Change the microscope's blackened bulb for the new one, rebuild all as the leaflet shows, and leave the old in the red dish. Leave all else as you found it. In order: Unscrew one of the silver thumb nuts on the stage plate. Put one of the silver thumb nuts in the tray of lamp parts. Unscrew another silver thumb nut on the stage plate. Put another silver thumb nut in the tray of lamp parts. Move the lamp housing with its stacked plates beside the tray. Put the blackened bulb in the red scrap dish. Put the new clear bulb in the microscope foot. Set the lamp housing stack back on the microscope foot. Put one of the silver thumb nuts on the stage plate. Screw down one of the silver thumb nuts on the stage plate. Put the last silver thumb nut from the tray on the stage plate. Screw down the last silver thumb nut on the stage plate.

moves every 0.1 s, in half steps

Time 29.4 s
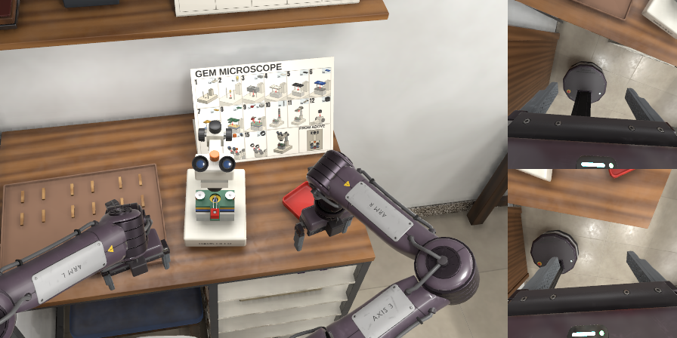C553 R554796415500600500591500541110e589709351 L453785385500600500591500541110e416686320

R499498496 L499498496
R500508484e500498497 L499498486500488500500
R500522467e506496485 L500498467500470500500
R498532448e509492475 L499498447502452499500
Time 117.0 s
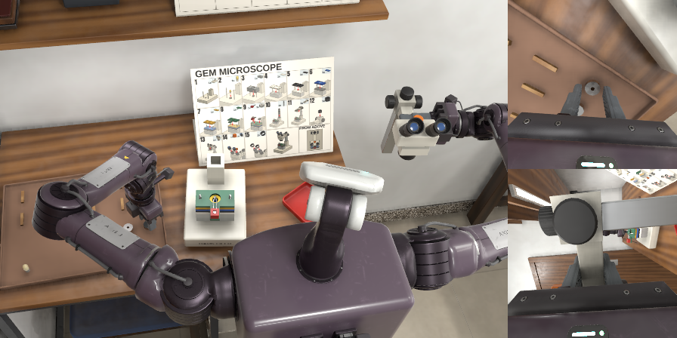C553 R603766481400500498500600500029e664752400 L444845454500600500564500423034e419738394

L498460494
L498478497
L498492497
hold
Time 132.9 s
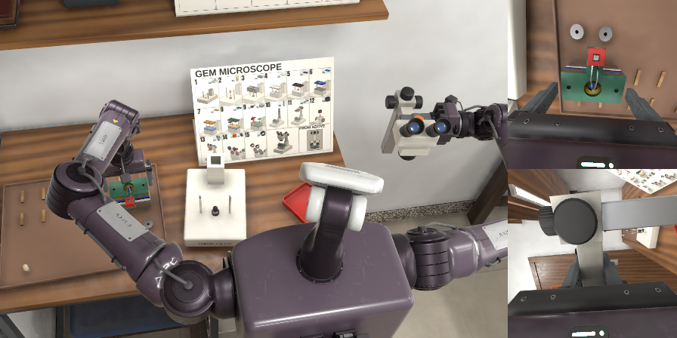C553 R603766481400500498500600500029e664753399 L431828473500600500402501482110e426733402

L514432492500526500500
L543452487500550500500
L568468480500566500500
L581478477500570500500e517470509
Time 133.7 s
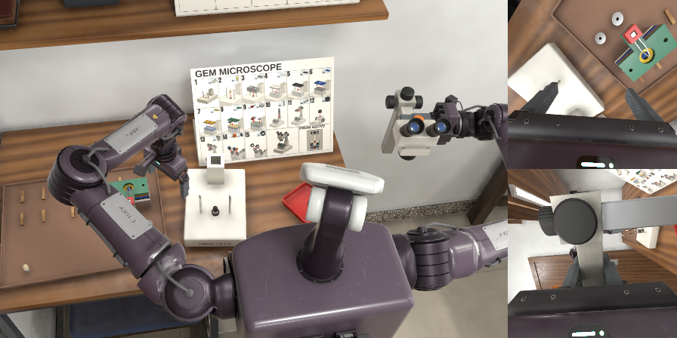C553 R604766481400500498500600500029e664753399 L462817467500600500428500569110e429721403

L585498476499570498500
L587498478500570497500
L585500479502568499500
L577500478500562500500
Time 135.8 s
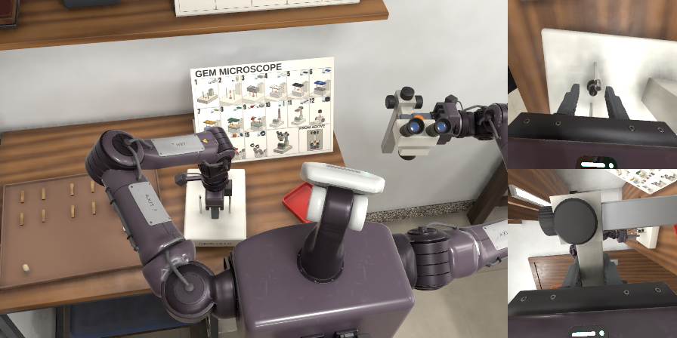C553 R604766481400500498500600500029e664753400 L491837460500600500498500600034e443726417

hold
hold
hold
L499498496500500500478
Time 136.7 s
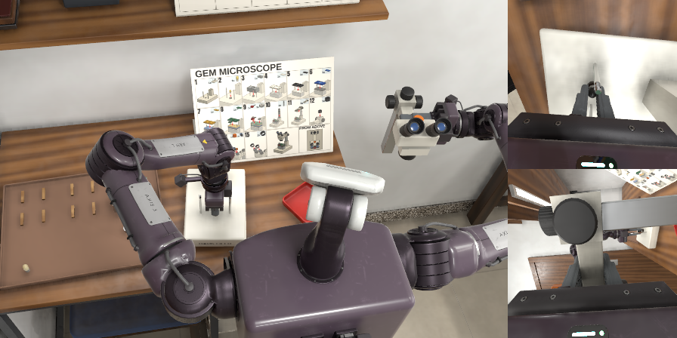C553 R604766481400500498500600500029e664753400 L490837460500600500498500600013e443727417

L499480496
L499468496
L499456496
L496448495
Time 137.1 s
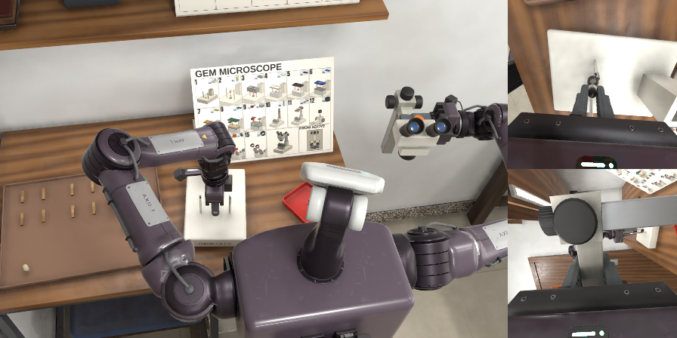C553 R604766481400500498500600500029e664753400 L491830460500600500498500600013e443723415

L498444497
L506432498502502499500
L521424501506506498500
L550442509509508495500
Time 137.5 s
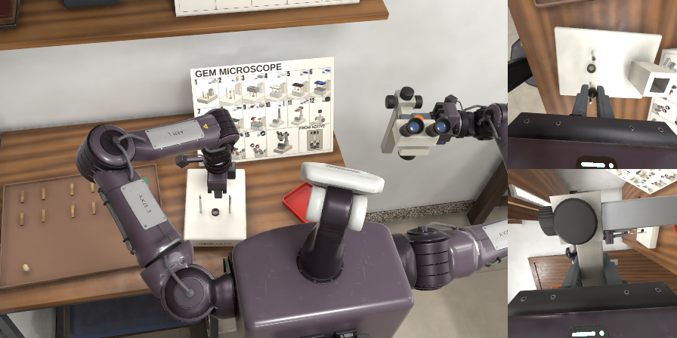C553 R603766481400500498500600500029e664753400 L494815461502600503501497600013e441716412

L578466515509510495500
L592488517509510495500e560496534
L598500517509508495500
L596512519509508495500
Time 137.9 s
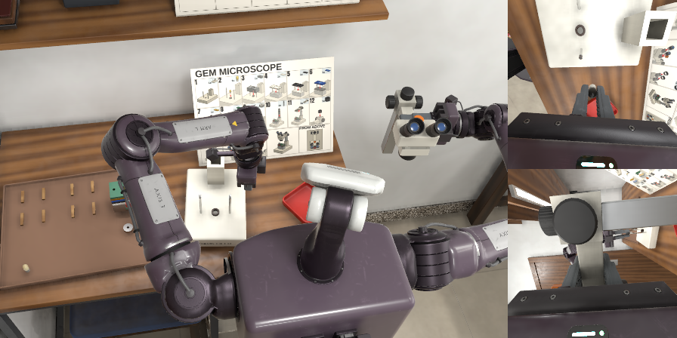C553 R604766481400500498500600500029e664753400 L515814465505599510508490599013e452715417

L592520517509510495500
L588528515508510494500
L586534516511508494500
L588540515511508494500
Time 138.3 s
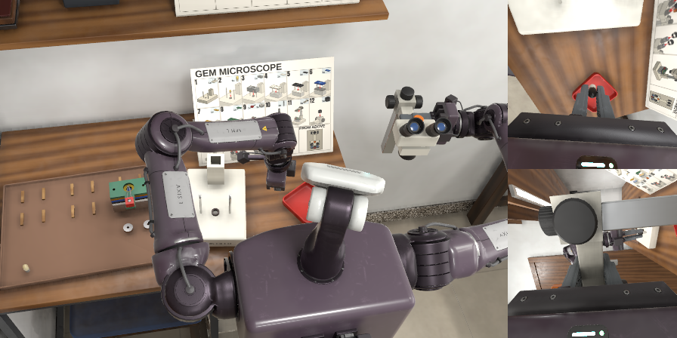C553 R603766481400501498501600500029e664753400 L536821470510598515514483598013e467720425

L584544513509508495500
L577542513510508497500
L568536512510508497500
L552526508508506497500
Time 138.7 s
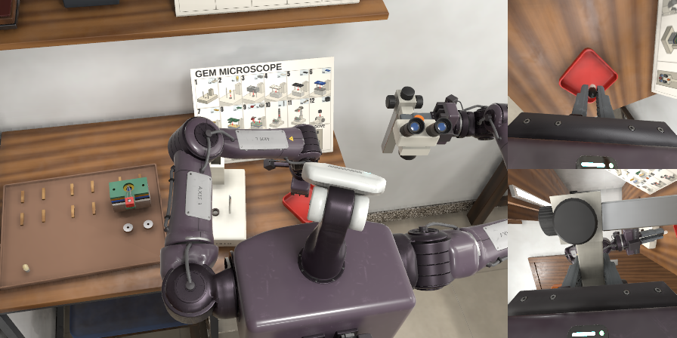C553 R604766481400500498500600500029e664753400 L553830473513597521519477595013e482728428

L537518504
L516508500503502498500
hold
L496498495
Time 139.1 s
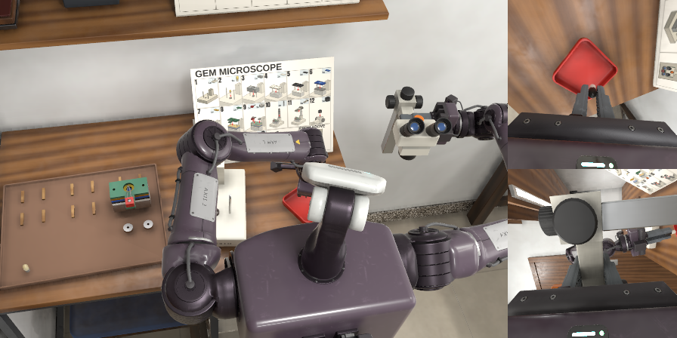C553 R604766481400500498500600500029e664753400 L556832474514597522520475595013e486731429

hold
hold
hold
L498524497
L496550495
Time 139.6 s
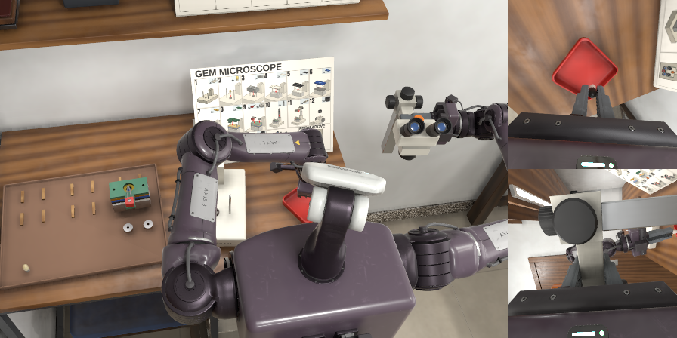C553 R604766481400500498500600500029e664753400 L556834474514597522520475595013e486732429

L498556494
L498550494
L496538495
L498524494
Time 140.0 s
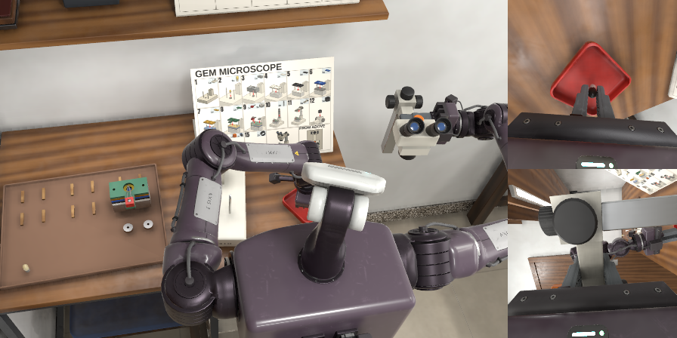C553 R604766481400500498500600500029e664753400 L557846474514597522520476595013e488739430

L496512495
hold
hold
hold
L499496496500500500519
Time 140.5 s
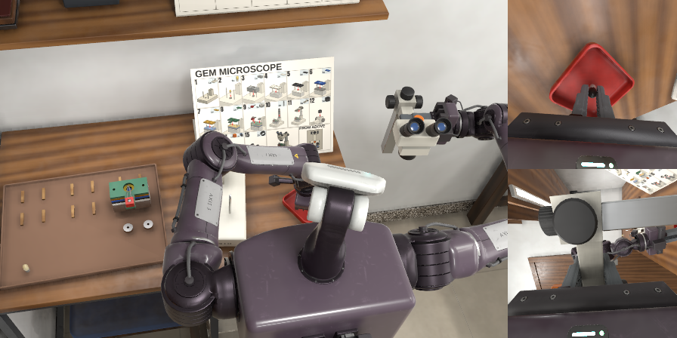C553 R604766481400500498500600500029e664753400 L556848474514597522520475595013e489741430

hold
hold
L496498495
hold
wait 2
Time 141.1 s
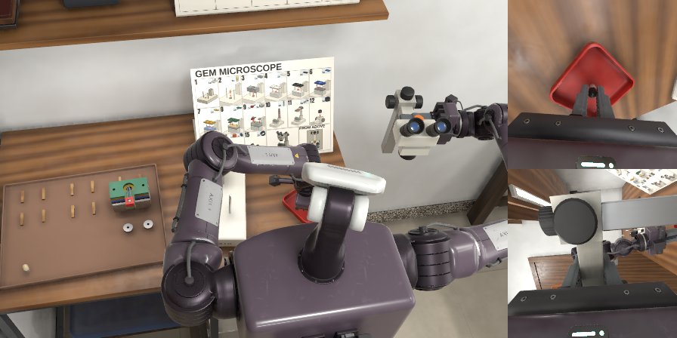C553 R604766481400500498500600500029e664753400 L557848474514597522520476595017e489741430

hold
hold
hold
L498484497
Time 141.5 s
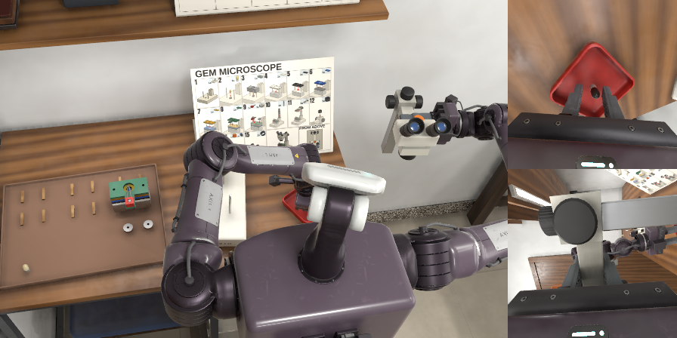C553 R604766481400500498500600500029e664753400 L557848474514597522520476595032e489741430

L498462497
L496446495
L496440495
L477440490500494500500
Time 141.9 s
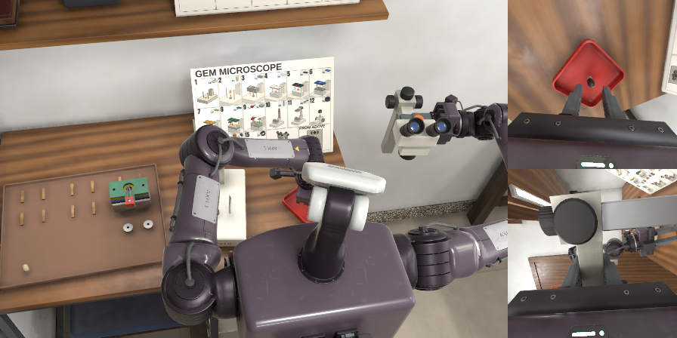C553 R604766481400500498500600500029e664753400 L556838474514597522520475595032e487734429

L445442482496484498500
L419448475493478498500
L408450471492476496500
L407452469493474495500
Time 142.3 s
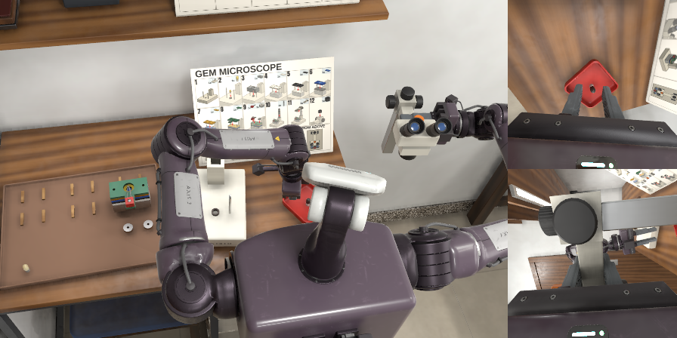C553 R604766481400500498500600500029e664753400 L544828470513597521508478597032e470726427

L405454470493472498500
L404460469493472498500
L403464467493472498500
L400472467493472498500
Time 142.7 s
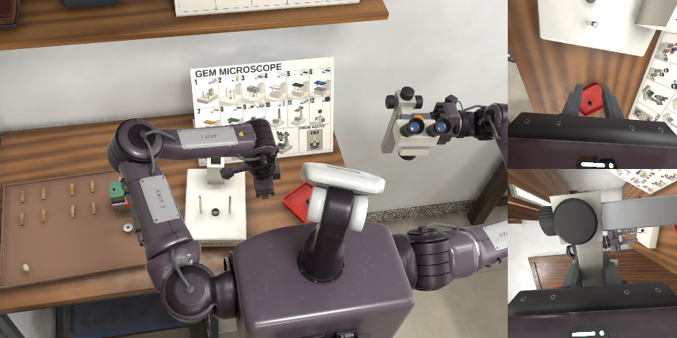C553 R604766481400500498500600500029e664753400 L521817464511598518484483597032e451721419

L397482466493474498500
L396490468493474498500
L396494468493472498500
L396496468493472498500
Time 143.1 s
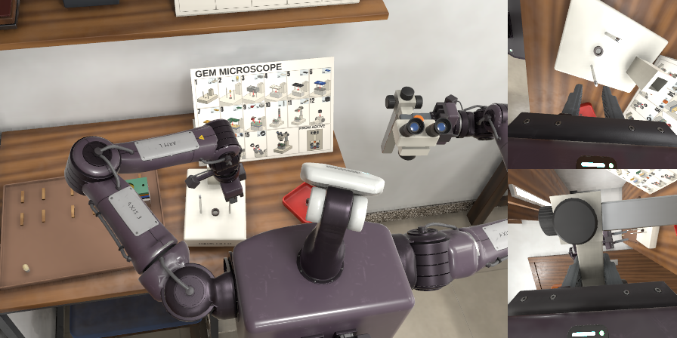C553 R603766481400500498500600500029e664753400 L498815457510598516464489593032e433722407

L397498466493474498500
L397502466494474499500
L397502466494474499500
L396504468494474499500e461510437
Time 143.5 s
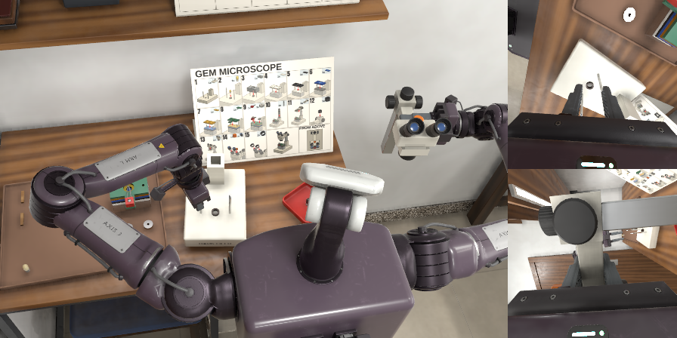C553 R603766481400500498500600500029e664753400 L479815452508599513448493585032e419725391

L396508468494472499500
L398512468494472499500
L397516466494474499500
L398518468496474501500
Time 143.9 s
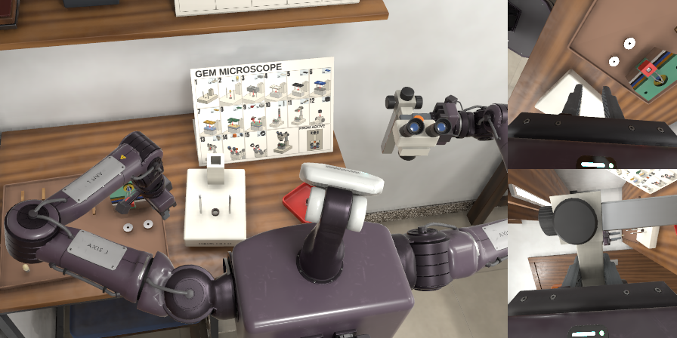C553 R603766481400500498500600500029e664753400 L453818445507599510430498571032e412730375

L398520468496472501500
L398522468496472501500
L398522468496474501500
L398522468496474501500
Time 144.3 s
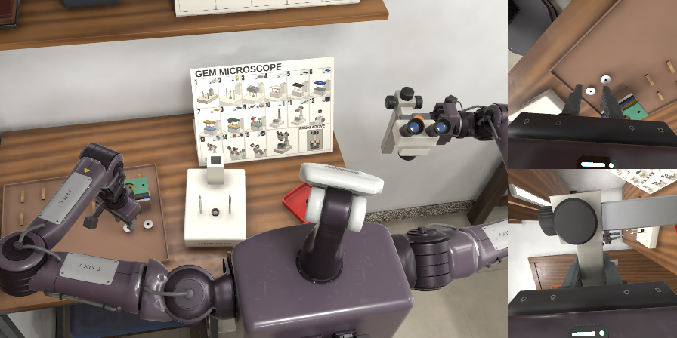C553 R603766481400500498500600500029e664753400 L431823438505600508416500555032e408736363

L398520468496472501500
L398520468496472501500
L401522468496474501500
L400522467496474501500
